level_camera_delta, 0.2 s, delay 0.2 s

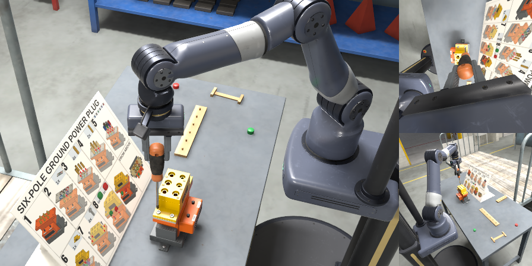R -59 752 750, 0 100 -1, -100 0 -5, 31. Base. Camera 1893, 3 68 74, 100 -4 0

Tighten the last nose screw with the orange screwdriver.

R499503499500396501490 B500500500
